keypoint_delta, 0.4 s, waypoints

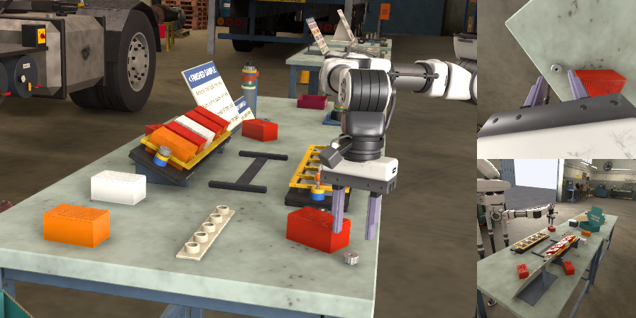R 202 366 991, 1 100 0, -87 1 49, 44. Base. Camera 427, 1 25 97, 100 -4 0

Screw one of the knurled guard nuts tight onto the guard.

R499544500500500501498500497
